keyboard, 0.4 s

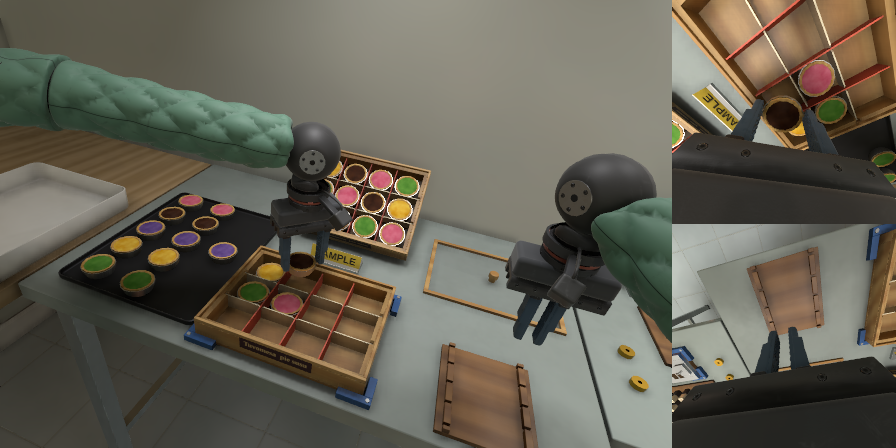R 304 371 363, 0 100 0, -95 0 32, 14. L -12 433 555, 0 100 0, -90 0 -44, 56. Camera 513, 6 53 84, 99 -11 0

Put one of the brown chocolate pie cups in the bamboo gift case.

R> w1 L> d3 f31 s3 x2
